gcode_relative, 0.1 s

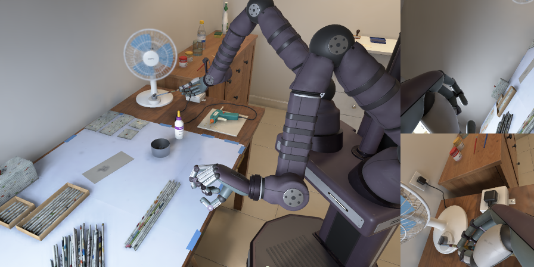R 384 -772 125, 89 -31 -34, -45 -74 -50, 0, tips 14 36 139, 21 46 141, 4 45 140, -13 43 136, -27 44 120. L 599 1 181, 79 -21 -57, -35 61 -71, 16, tips 15 -19 122, 16 -64 122, 7 -35 79, -9 -32 70, -22 -32 62. Camera 789 505 739, -31 -77 -56, -93 36 1

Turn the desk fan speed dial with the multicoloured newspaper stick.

T1 G91 G1 X3.8 Y3.8 Z0.6 A0.6 B-0.5 C-1.8 S0.0
T2 G91 G1 X0.0 Y0.0 Z0.0 A0.0 B0.0 C0.0 S16.3
